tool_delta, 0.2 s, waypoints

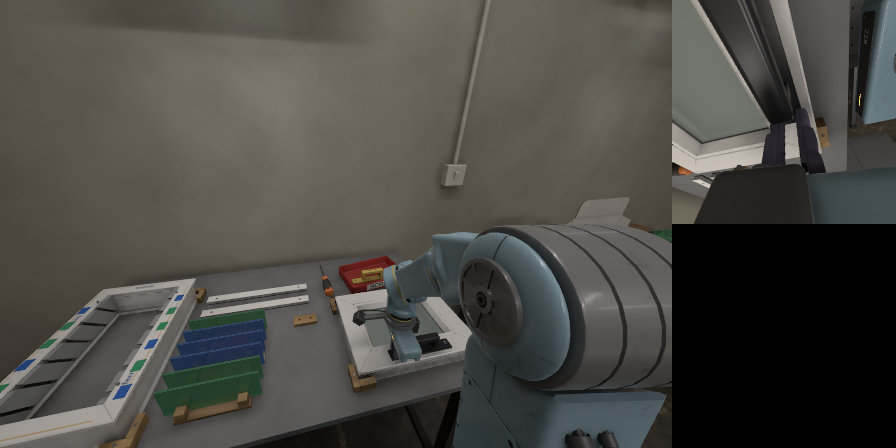R 145 495 385, 0 100 1, 11 1 -99, 12. Camera 558, 0 40 92, 100 0 0

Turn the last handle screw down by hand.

R498501500500499449500
